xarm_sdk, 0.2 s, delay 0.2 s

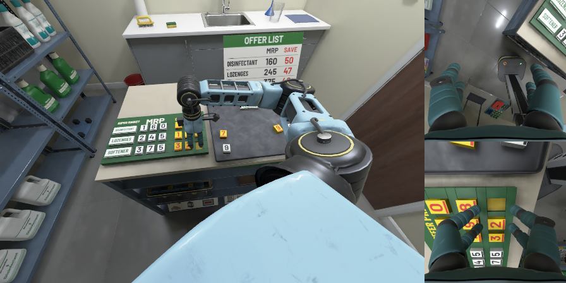R 415 -216 65, 1 0 -100, -84 54 0, 46, tips 19 -31 131, 19 31 131, -19 31 131, -19 -31 131. L 473 273 276, 0 0 -100, 0 -100 0, 112, tips 19 66 131, 19 -66 131, -19 -66 131, -19 66 131. Base. Head -40 54. Camera 110 -46 526, 44 -38 -81, -64 -77 0
right.set_servo_cartesian([414.6, -215.7, 64.7, -179.8, 0.3, -122.6])
right.set_gripper_position(347)
right.move_thumb(18.6, -31.2, 131.0)
right.move_index(18.6, 30.7, 130.8)
right.move_middle(-18.6, 30.9, 131.0)
right.move_ring(-18.6, -31.0, 130.9)
left.set_servo_cartesian([472.9, 273.5, 276.3, 179.9, 0.2, 0.0])
left.set_gripper_position(850)
left.move_thumb(18.6, 66.1, 131.0)
left.move_index(18.6, -66.1, 131.0)
left.move_middle(-18.6, -66.1, 131.0)
left.move_ring(-18.6, 66.1, 131.0)
base.move(0.0, 0.0, 0.0)
head.move(-40.0, 54.3)

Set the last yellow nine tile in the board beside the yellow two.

right.set_servo_cartesian([369.2, -309.1, 74.2, -179.8, -0.1, -120.7])
right.set_gripper_position(351)
right.move_thumb(18.6, -31.4, 131.1)
right.move_index(18.6, 31.0, 130.9)
right.move_middle(-18.6, 31.0, 131.1)
right.move_ring(-18.6, -31.0, 131.0)
left.set_servo_cartesian([472.3, 272.6, 276.8, 180.0, 0.1, 0.0])
base.move(-0.1, 0.0, 0.0)
